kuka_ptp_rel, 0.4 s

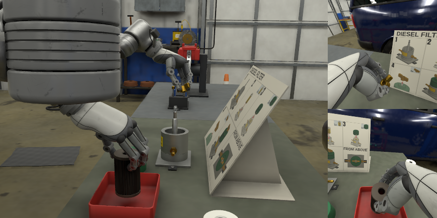R joints 85 40 -76 131 -134 98 -35, 490 -10 115, 22 39 -89, 87 -49 0, 48, tips 13 18 134, 25 81 135, 7 83 135, -11 75 131. L joints 51 94 -58 120 56 -46 99, 649 420 190, 24 -41 -88, -86 -51 0, 12, tips 16 -34 134, 26 -63 135, 6 -61 135, -11 -56 131. Torso joints 603. Camera 539 -666 376, 4 97 -24, 100 -4 2

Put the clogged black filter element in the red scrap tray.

R: PTP_REL {A1 -1.64, A2 -0.73, A3 -1.78, A4 -0.23, A5 -2.74, A6 -0.40, A7 0.63}
R: GRIP(32.8)
L: GRIP(0.5)
